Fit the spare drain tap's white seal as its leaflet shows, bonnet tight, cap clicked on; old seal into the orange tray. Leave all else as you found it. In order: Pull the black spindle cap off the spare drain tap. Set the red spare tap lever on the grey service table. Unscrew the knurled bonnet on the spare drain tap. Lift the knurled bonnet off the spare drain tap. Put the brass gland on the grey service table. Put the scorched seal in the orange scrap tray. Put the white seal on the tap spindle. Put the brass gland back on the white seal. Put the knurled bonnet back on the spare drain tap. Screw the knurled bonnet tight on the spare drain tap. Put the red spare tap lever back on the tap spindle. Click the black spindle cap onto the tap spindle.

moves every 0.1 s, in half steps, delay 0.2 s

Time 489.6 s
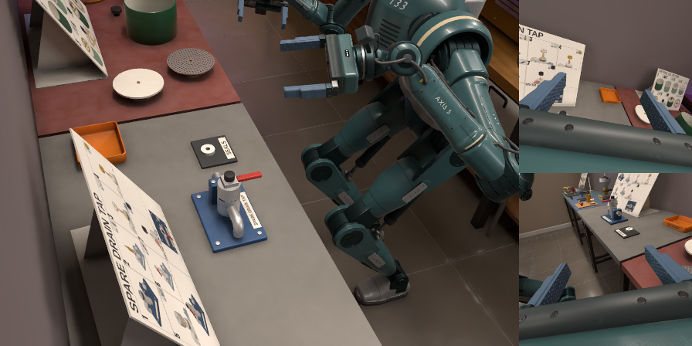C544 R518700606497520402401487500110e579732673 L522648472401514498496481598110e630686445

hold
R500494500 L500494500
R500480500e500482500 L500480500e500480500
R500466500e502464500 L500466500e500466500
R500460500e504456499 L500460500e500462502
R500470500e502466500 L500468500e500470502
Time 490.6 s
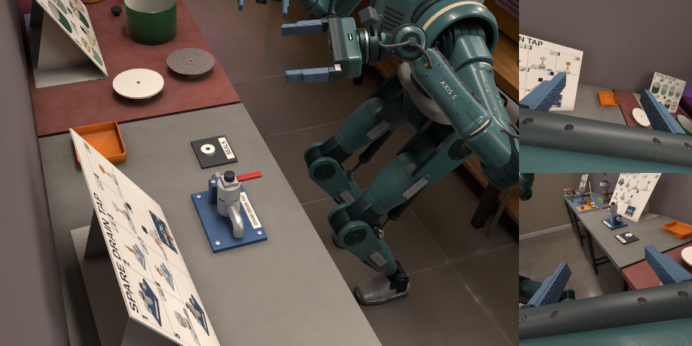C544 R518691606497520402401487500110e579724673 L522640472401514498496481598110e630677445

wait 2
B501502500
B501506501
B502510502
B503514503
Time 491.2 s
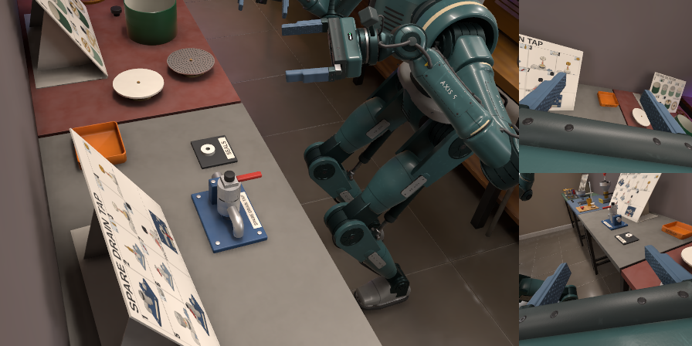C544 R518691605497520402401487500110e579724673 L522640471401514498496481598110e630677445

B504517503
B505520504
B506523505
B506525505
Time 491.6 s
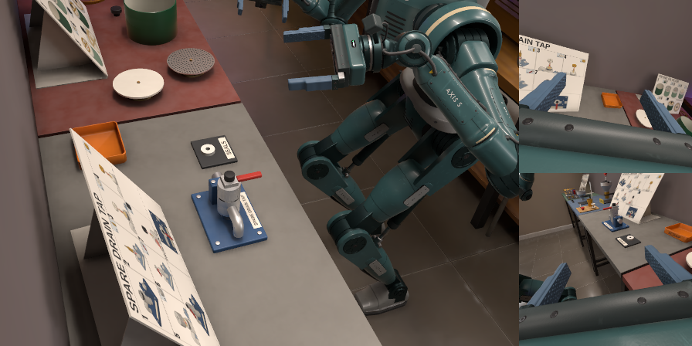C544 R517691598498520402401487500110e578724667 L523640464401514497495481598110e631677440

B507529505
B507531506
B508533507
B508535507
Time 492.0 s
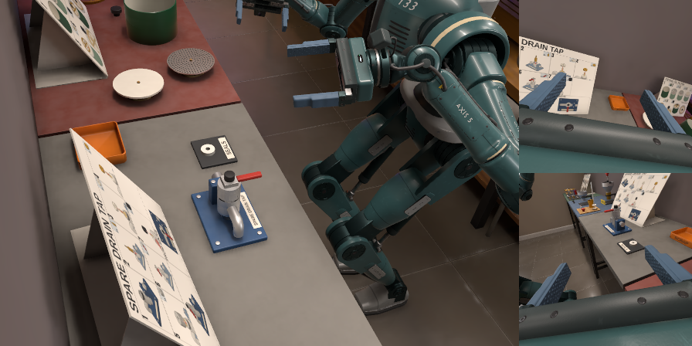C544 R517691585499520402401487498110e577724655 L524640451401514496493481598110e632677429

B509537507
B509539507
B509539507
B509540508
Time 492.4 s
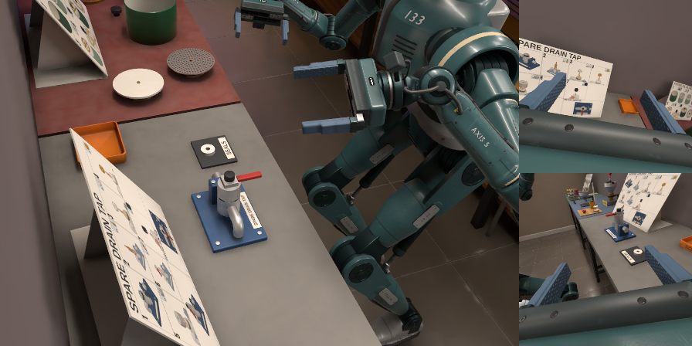C544 R516691567501520402401487496110e575724640 L526640434401514494491481598110e635677414

B509540508
B510541508
B510541508
B509540508
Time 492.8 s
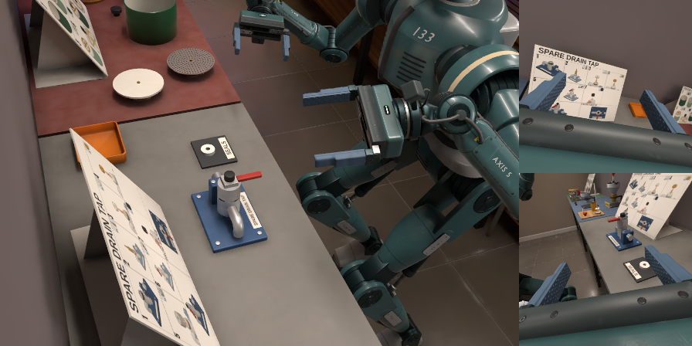C544 R517691548504520402401487494110e573724622 L529640415401514492489481598110e639677398

B509539507
B509538507
B509537507
B508535507
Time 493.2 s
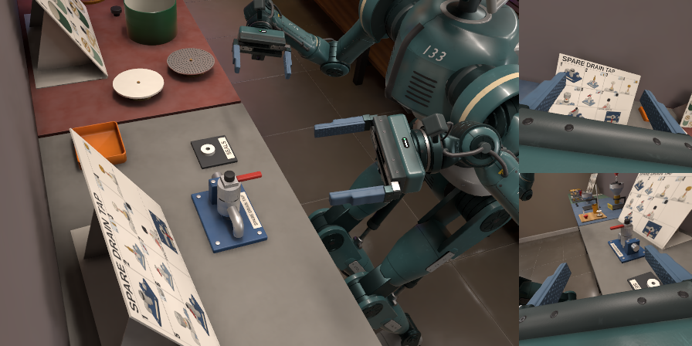C544 R517691529506520402401487492110e572724603 L533640396402514490487481597110e642677381

B507533506
B507529506
B506527506
B506525505
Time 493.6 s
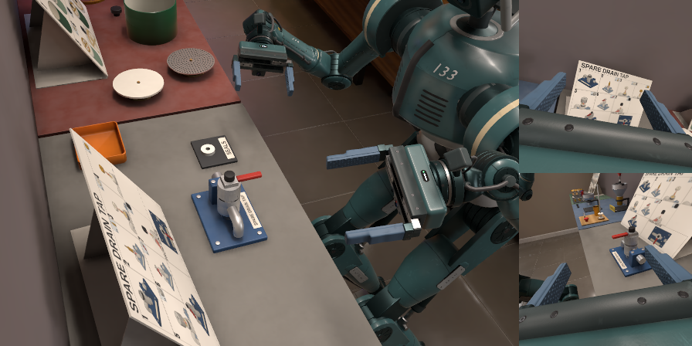C544 R518691512508520402401487490110e571724587 L536640379402514488485481597110e646677366

B505522504
B505518503
B504515503
B503512502
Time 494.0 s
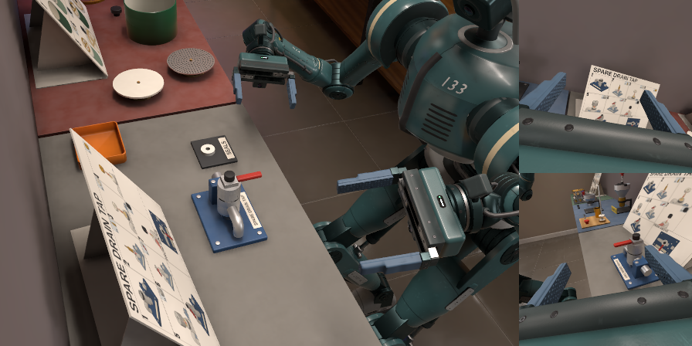C544 R518691501509520402401487489110e571724576 L538640369402514486484481597110e649677356

B502509502
hold
hold
hold
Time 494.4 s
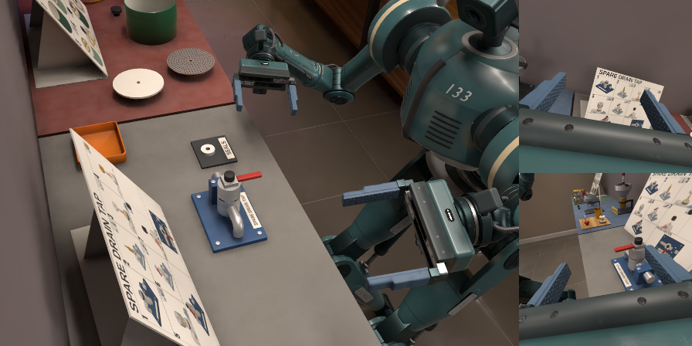C544 R519691495509520402402487488110e571724570 L540640363402514486483481597110e650677351

hold
hold
hold
R500500498
R498500490504500497500
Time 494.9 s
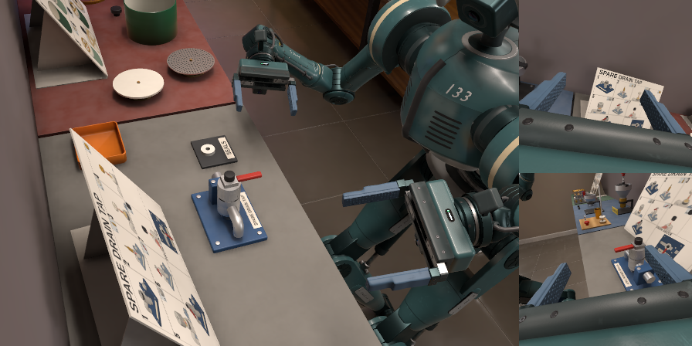C544 R519691495510520402402487488110e571724570 L540640363402514486483481597110e650677350

R496500478507498493500
R496500466510498488500e469494487
R495500456514498485500e460494480
R495502446518500485500e452490480
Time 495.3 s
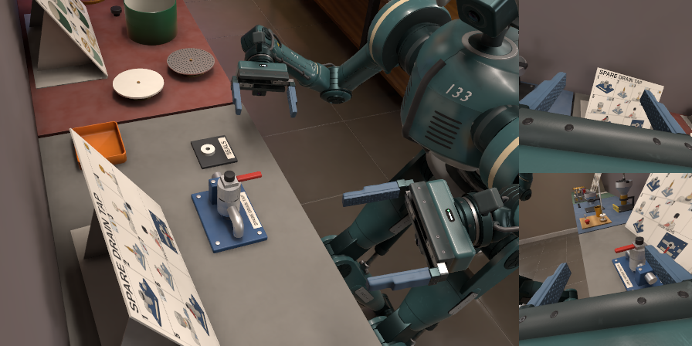C544 R518691492511523403401491487110e569723569 L540640363402514486483481597110e650677350

R494502440521502482500e442482481
R495502436525504482500e437474478
R495504432530508483500e431466475
R493506432534512484500e429460476
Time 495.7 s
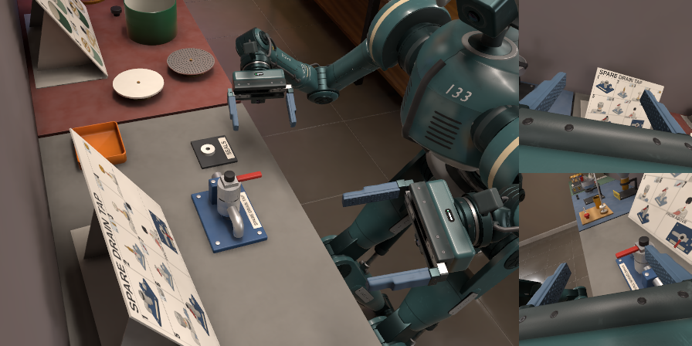C544 R517692480515534407401505486110e559721565 L540640363402514486483481597110e650677350

R489506435534516486500e427452476
R488506441534522488500e431446475
R485508448535528492500e435440477
R478508455534532496500e438434480
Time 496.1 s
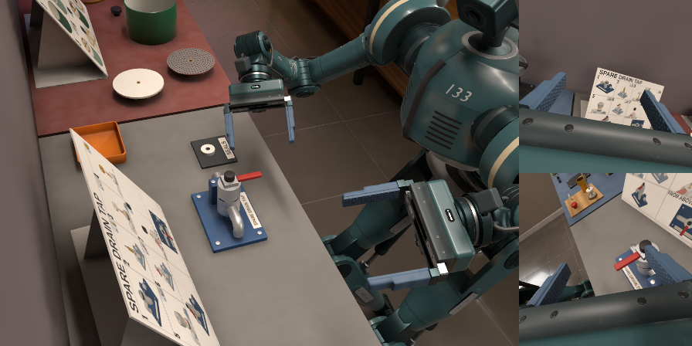C544 R515693466511554417402518498110e544712560 L540640362402514485483481597110e650677350

R472506464529534501500e444432483
R467504473525538504500e453434486
R466502481521538507500e460432489
R465500488518538509500e466436490
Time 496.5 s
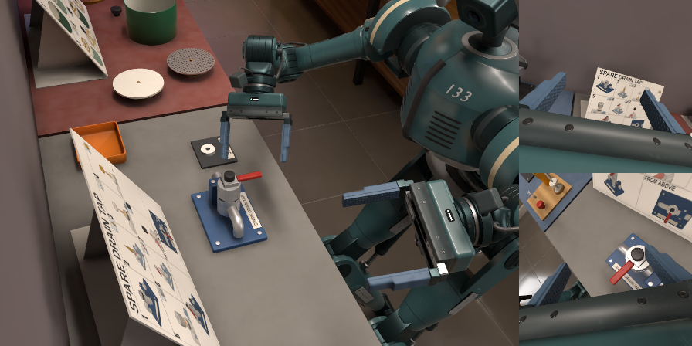C544 R510694457495572431405517525110e531699556 L540640362402514486483481597110e650677350

R463498494512536512500e473440494
R465494498508532511500e479446495
R468492501506526509500e484454499
R474494502504520510500e489466496
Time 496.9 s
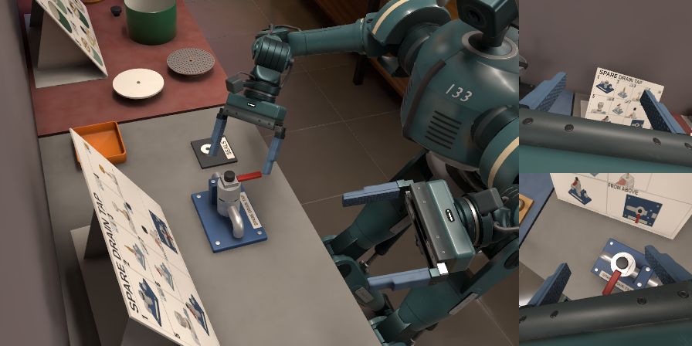C544 R503694455472578444414506551110e523686553 L540640362402514486483481597110e650677350

R480496503503514508500e492472501
R490496502501508504500
hold
R500500500
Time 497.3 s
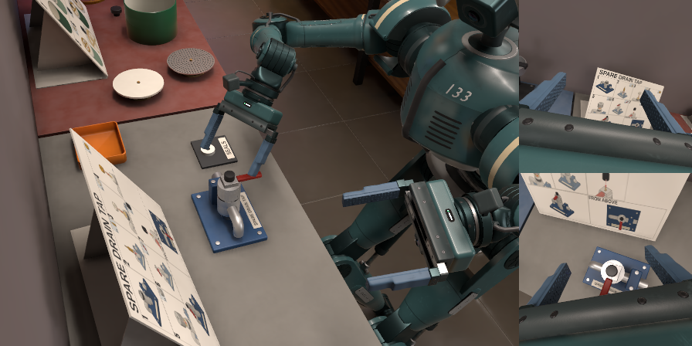C544 R498693455461578450421500562110e521678553 L540640362402514486483481597110e650677350

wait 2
R500506502500500500486
R500510502500500500472
R502514502
R502514502500500500470
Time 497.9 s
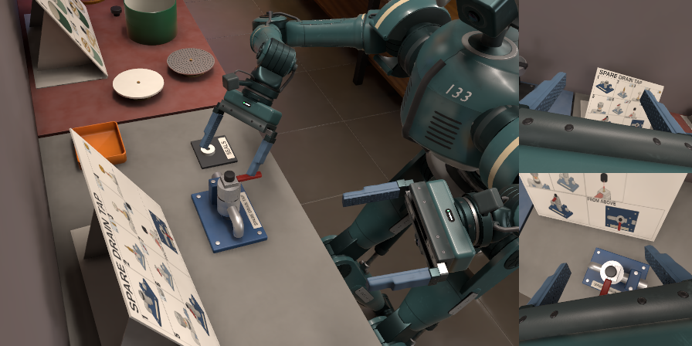C544 R498693456460577451422500563106e521678553 L540640362402514486483481597110e650677350

R503514504
R503514504500500500474
R500514502
R500514502500500500485
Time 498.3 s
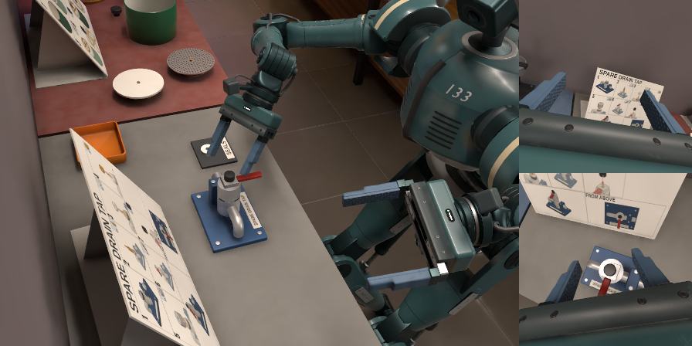C544 R498696456460577451422500563070e521679554 L540640362402514486483481597110e650677350

R500516502
R502520502
R500528500
R500532500500500500460
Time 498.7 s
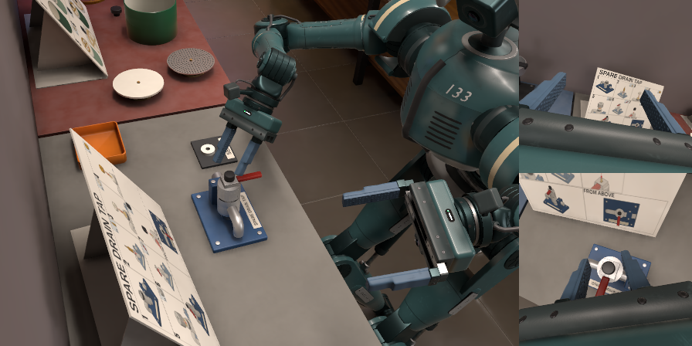C544 R498699457460577451422500563046e522681555 L540640362402514486483481597110e650677350

R500526500500500500460
R500514500500500500463
hold
hold
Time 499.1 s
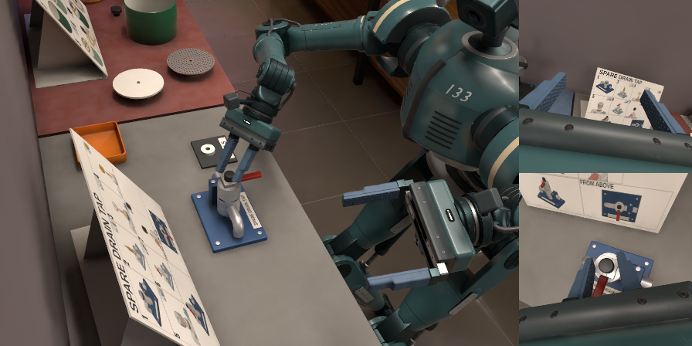C544 R498705457460577451422500563028e523683556 L540640363402514486483481597110e650677350

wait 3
R500498500
R500480500
R503458504
R516442524
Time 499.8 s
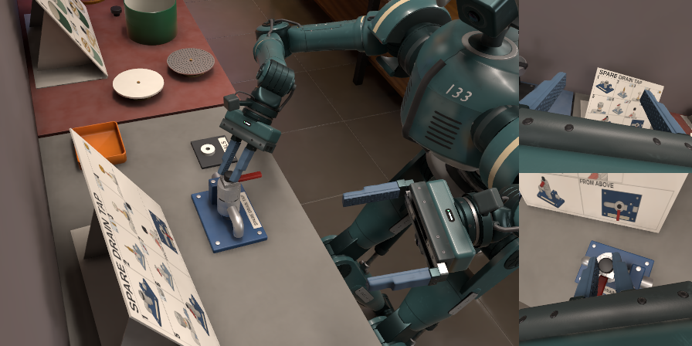C544 R498705457460577451422500563021e523684556 L540640362402514486483481597110e650677350

R534454547500498500500
R548476567500496500500
R553506576
R549542571502496500500
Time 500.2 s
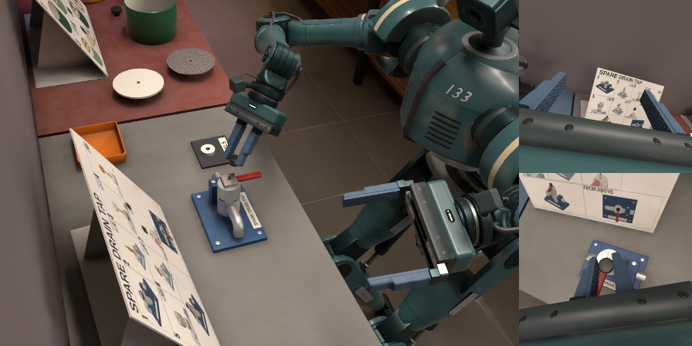C544 R502696461460577450422500563021e524679560 L540640362402514486483481597110e650677350

R540570558502496500500
R532590543500496498500
R524598532500496498500e549516552
R518600525500496500500e541512540
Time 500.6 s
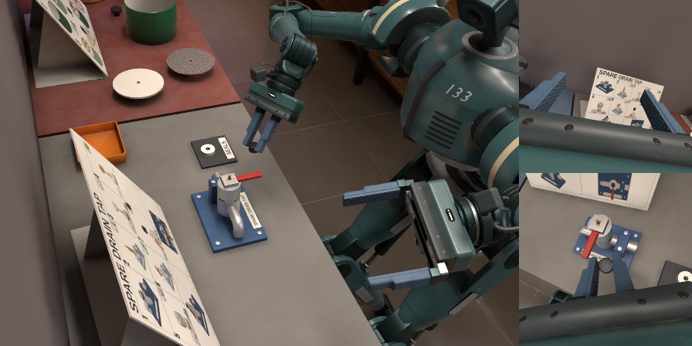C544 R511703476461577450420500561021e533680576 L540640363402514486483481597110e650677350

R516594522500496500500e538516530
R513580518500496500500
R508564513
R503548508
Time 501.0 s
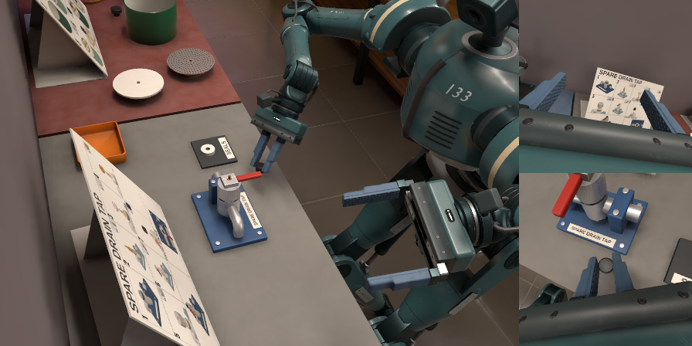C544 R516723481463577448419500558021e542684585 L540640362402514486483481597110e650677350

R503536504
R502522500
R500510500
hold
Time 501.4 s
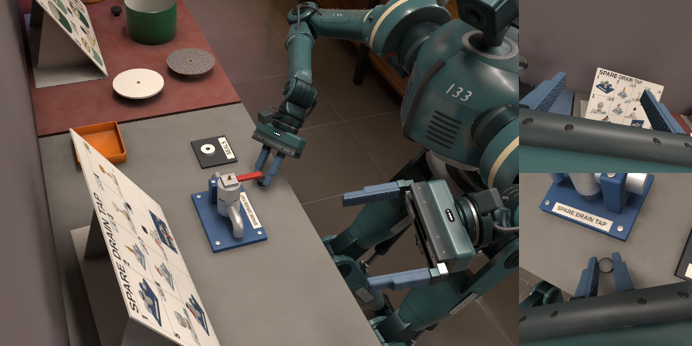C544 R517734483464577448418500557021e546687586 L540640362402514486483481597110e650677350

hold
R500502500500500500515
hold
hold
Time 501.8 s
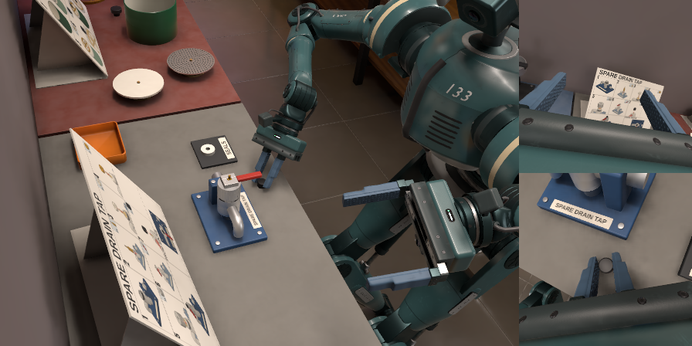C544 R517735483464577448418500557021e546687586 L540640362402514486483481597110e650677350

hold
R500488500
R500470500
R502444498500506500503
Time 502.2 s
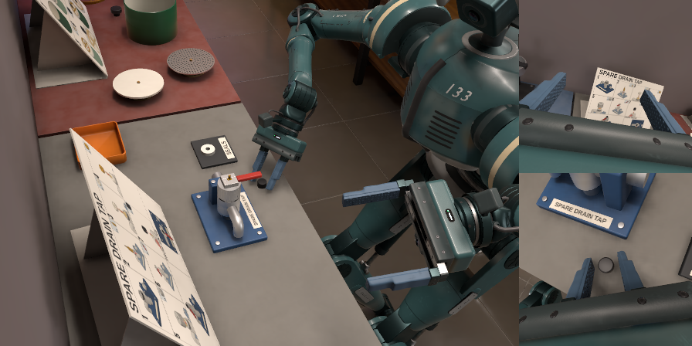C544 R517736483464577448418500557036e546688586 L540640362402514486483481597110e650677350

R505420491500514500500
R506402485500524500506e457492463
R505396481500530500500e443496441
R497400472500534500504e431498416
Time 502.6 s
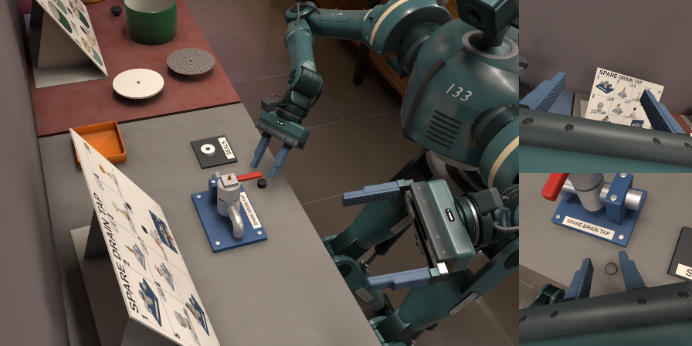C544 R518722482460577450422500563042e544686585 L540640363402514486483481597110e650677350

R483410460500536500500
R463430447500538500504
R446450434500538500500
R435474428500534500503e453476392
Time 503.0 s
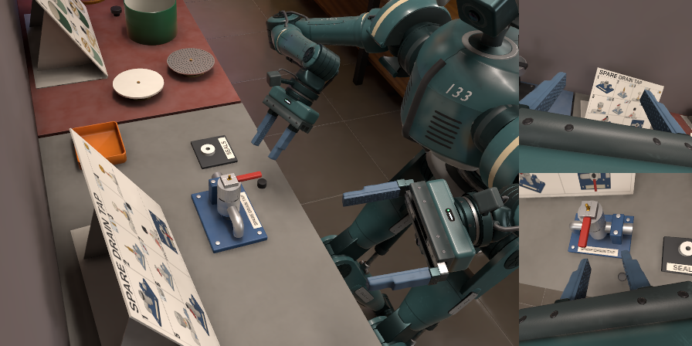C544 R516702476449577462440500580050e530685569 L540640363402514486483481597110e650677350

R431490430500532500500e465462411
R440504445500524502500e477466439
R459518462500516502500
R481522483
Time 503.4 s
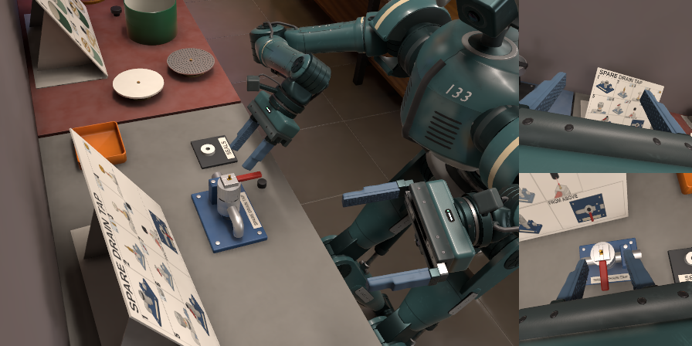C544 R502697461441577476461500592053e520680546 L540640362402514485483481597110e650677350

R493514495498502500500
R498504498
hold
hold
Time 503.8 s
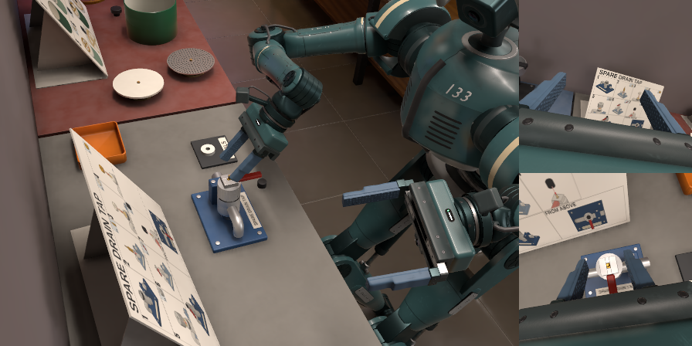C544 R499700458440577478466500594053e519679541 L540640363402514486483481597110e650677350

R500514500
R498528500
R498536500
R500532500500500500460
R500520500500500500460
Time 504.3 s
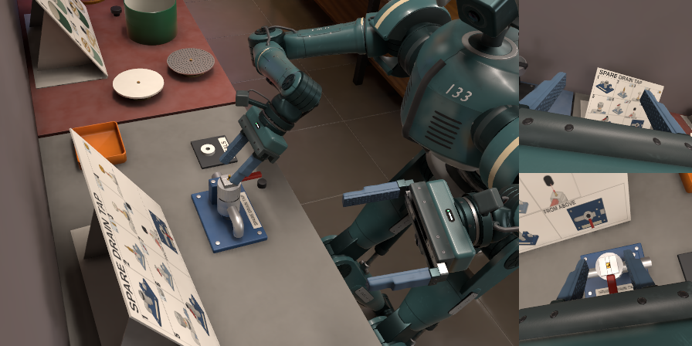C544 R498703458440577478466500594053e519681541 L540640362402514486483481597110e650677350

R500510500500500500460
R500502500500500500461
hold
hold
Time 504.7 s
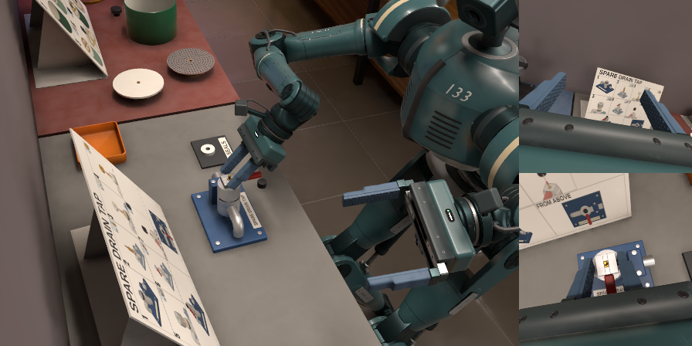C544 R498708458440577478466500594030e520683542 L540640362402514486483481597110e650677350

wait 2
R500500500
R500490500
R500478500
R500464500
R499456506
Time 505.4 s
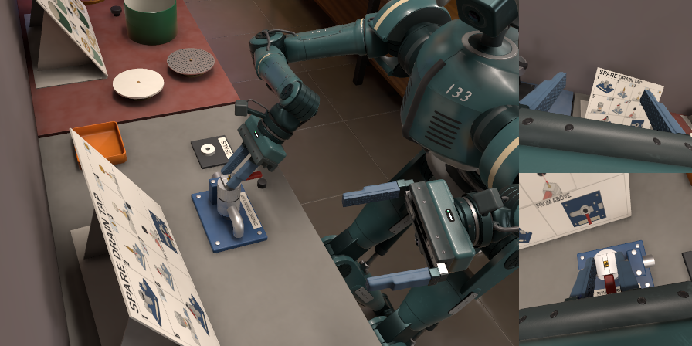C544 R498707458440577478466500594029e520683542 L540640362402514486483481597110e650677350

R498458535
R494466570
R492488597
R492508607
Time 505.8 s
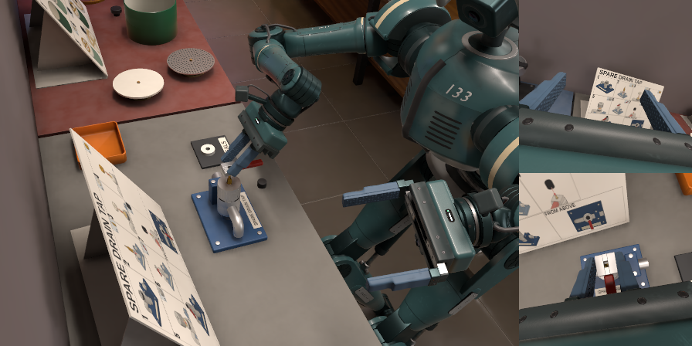C544 R498699460440577478466500594029e519679543 L540640362402514486483481597110e650677350

R490526611
R492536609
R491546605
R491552603e581476608
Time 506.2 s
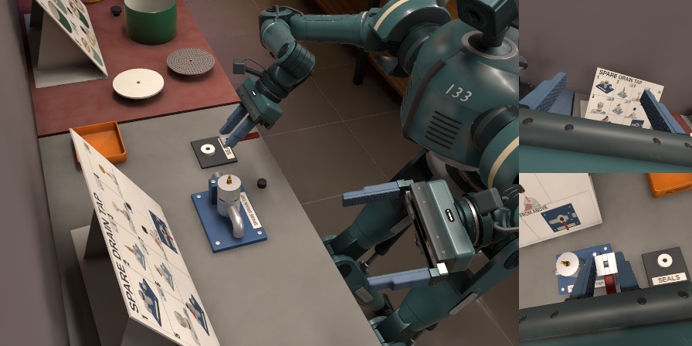C544 R496700482440577478466500594029e526678566 L540640362402514486483481597110e650677350

R491554601
R493556601
R494556598
R492556599
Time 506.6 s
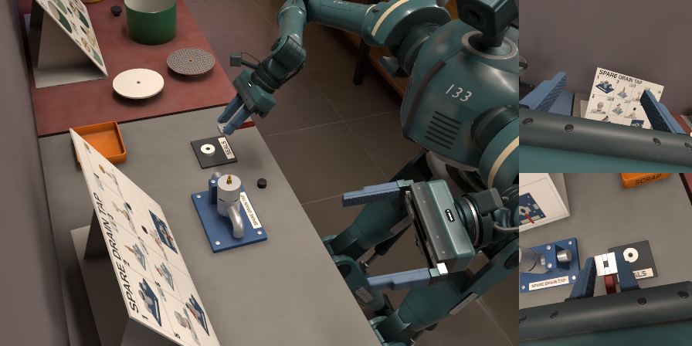C544 R495709501440577478466500594029e543674589 L540640362402514486483481597110e650678350

R492556599
R492556597
R494550582
R495546566
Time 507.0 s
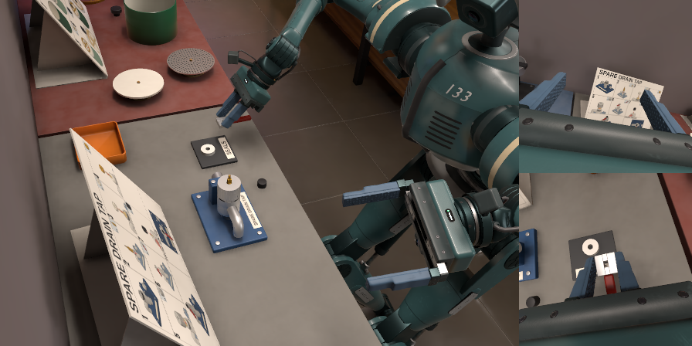C544 R493722524440577478466500594029e560664602 L540640362402514486483481597110e650677350

R497542541
R497536521
R501524506
R500510500
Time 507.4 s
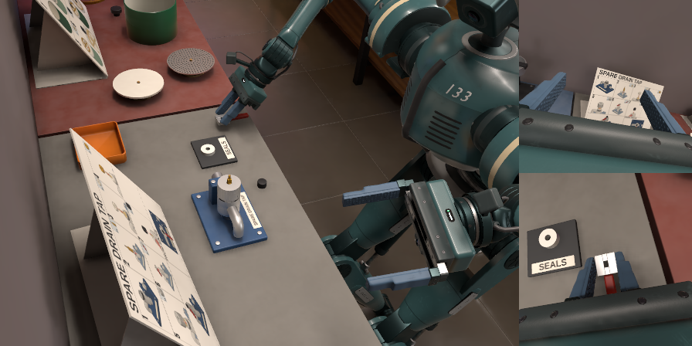C544 R492732538440577478466500594029e567658605 L540640363402514486483481597110e650677350

hold
R500502500
R500502500
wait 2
L498498498500500502500
L495496495503500506500
L492490489506498509500
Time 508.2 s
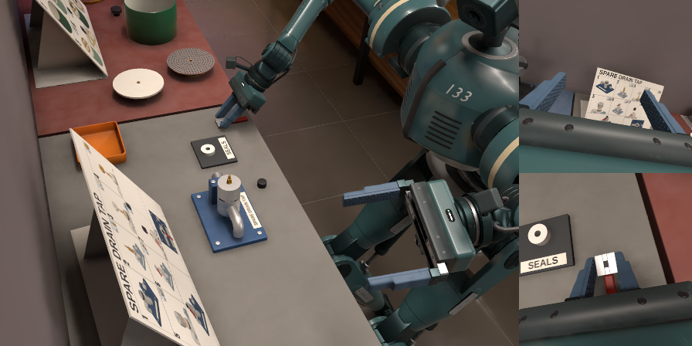C544 R492735539440577478466500594029e566659604 L540640362402514486483481597110e650677350

L487484486507498515500
L483480483508498521500
L478478479511498527500
L476474478511498531500
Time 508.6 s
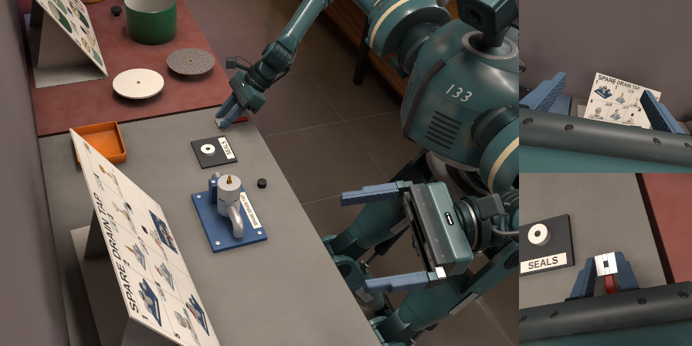C544 R492735539440577478466500594029e566659604 L538638360401508485484477596110e650679351

L474472480510502535500
L473474484510506537500e469542509
L469476495508508537500e465542510
L467478508504512538500e461540511
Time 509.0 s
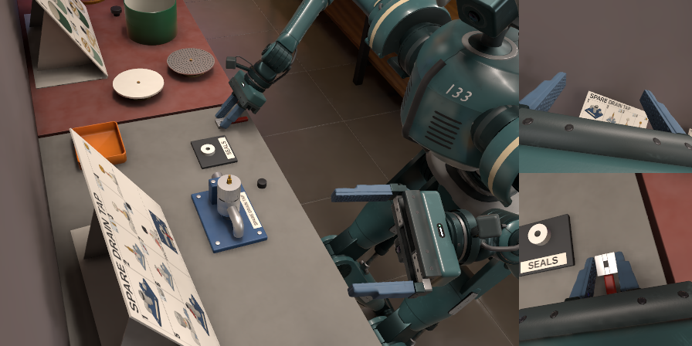C544 R492735539440577478466500594029e566659604 L533633356402488485489467594110e646684351

L464482524498518539500e453542512
L461486543492522538500e446544515
L459490568484526537500e438540517
L458498596477532534500
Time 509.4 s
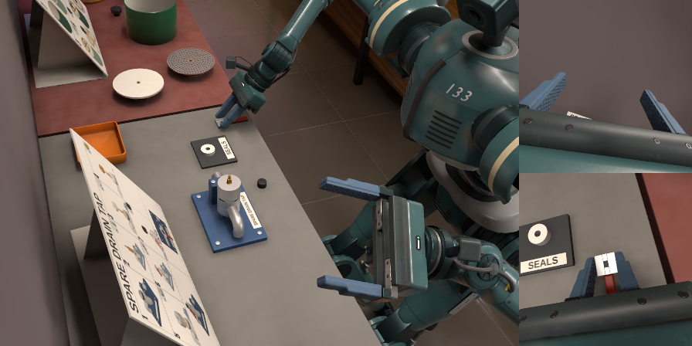C544 R492735539440577478466500594029e566659604 L526628357408462493507463593110e638693353

L454510625470540529500
L456518647466546526500e417522526
L459530667463552520500e410520531
L460546683459558511500e402512535
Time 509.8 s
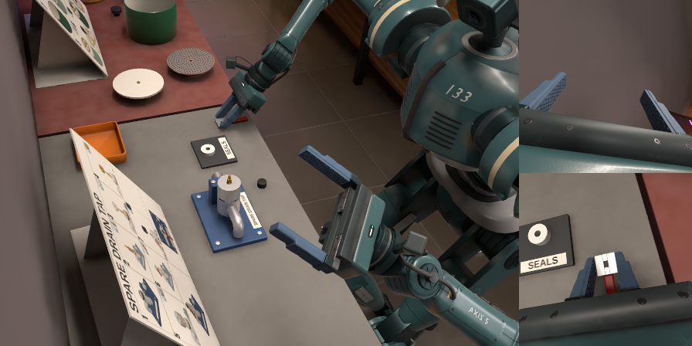C544 R492735539440577478466500594029e566659604 L517628376421442520536482592110e624700357

L465556690458562503500e397498538
L468570696454566492500e392486545
L474586693448566480500e393476549
L480604682440560470500e395466552
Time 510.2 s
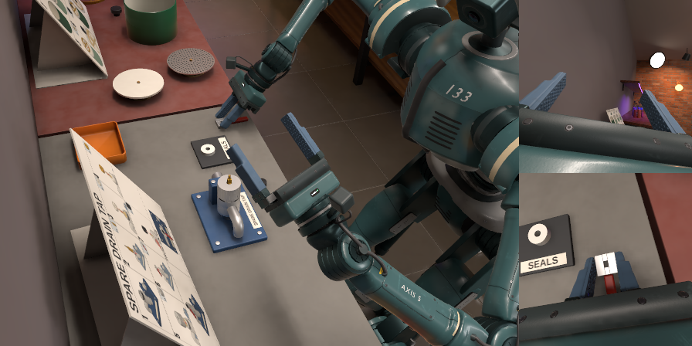C544 R492735539440577478466500594029e566659604 L509636414444447564570511570110e603703365

L488618666431552463500e402456555
L496628645422544460500e408446558
L501632613416534459500e417442561
L500632581412522460500e425438561
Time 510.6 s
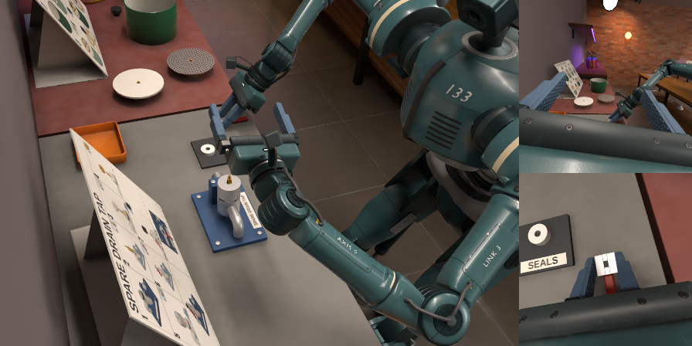C544 R492735539440577478466500594029e566659604 L504657453475490596595515526110e581697377

L498622549408510463500e435436562
L495606519409500469500e446436562
L493586495413492476500e455438558
L490568475418484481500e465444555
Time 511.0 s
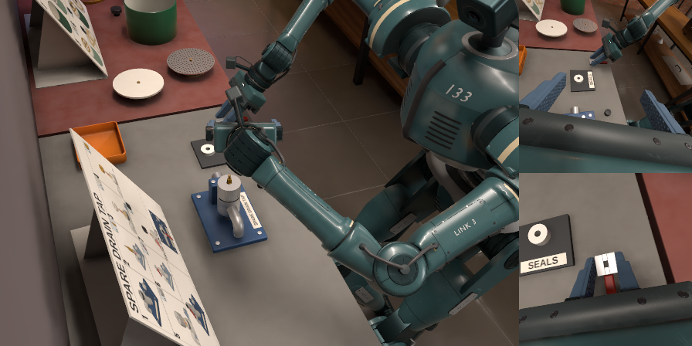C544 R492735539440577478466500594029e566659604 L504684471498552586600494505110e565685390

L488546464425480486500e472448551
L487528460432478493500e477452546
L487512460441480498500e483458541
L488502464451480500500e486464537
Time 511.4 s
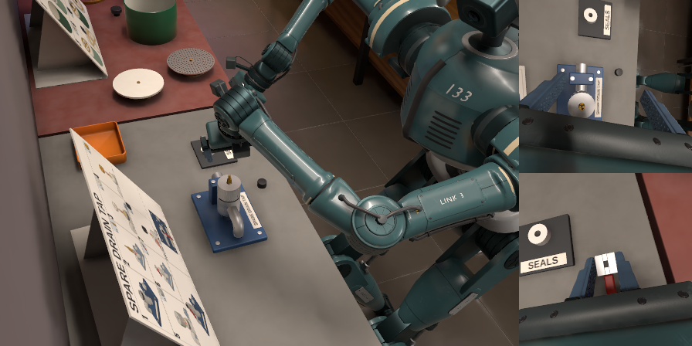C544 R492735539440577478466500594029e566659604 L502699468503590543597486521110e558673401

L491498471462484500500e491472530
L494496479472488503500e495482519
L495496485484492501500e496488513
L499498494492496501500e497494507
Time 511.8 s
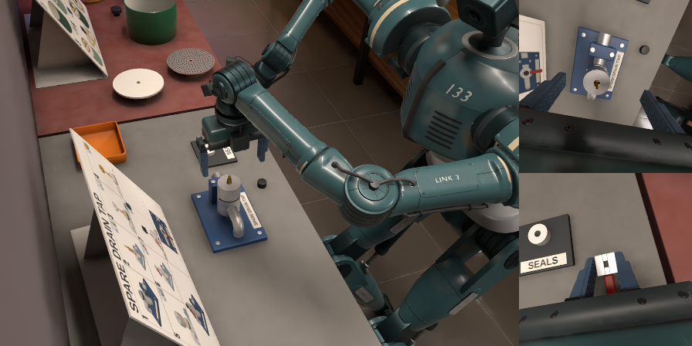C544 R492735539440577478466500594029e566659604 L500700460501600508592496538110e555665409

hold
L500500500500500500500
hold
R500502500500500500515
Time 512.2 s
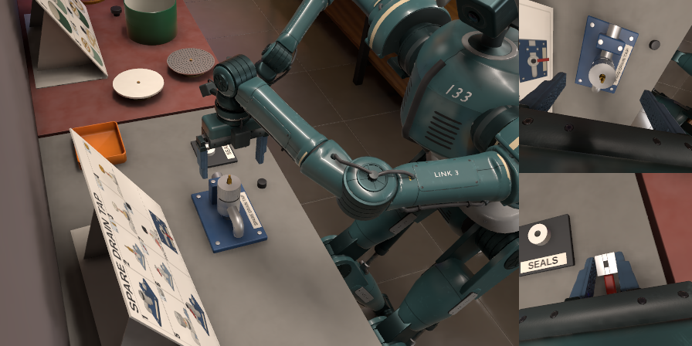C544 R492735539440577478466500594029e566659604 L500700458500600500591500542110e554664410

hold
hold
hold
L500500500500500500489
